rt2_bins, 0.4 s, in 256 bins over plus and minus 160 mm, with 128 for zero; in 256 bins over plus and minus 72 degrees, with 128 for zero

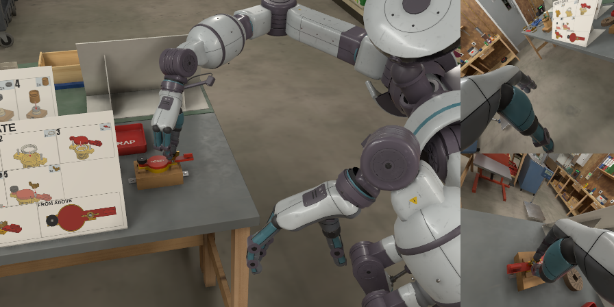R 759 -112 85, 1 3 -100, 38 93 3, 0, tips 20 42 152, 25 70 153, 9 53 86. L 480 495 266, 0 0 -100, -100 0 0, 119, tips 21 14 152, 30 -130 154, 6 -130 154. Base. Camera 606 1170 925, -1 -83 -55, -100 1 0

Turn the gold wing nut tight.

0 127 127 128 128 129 83 255 127 124 130 127 132 130 128 129 125 128 128 128 128 128 128 0 128 128 128 128 128 128 128 128 128 128 128 128
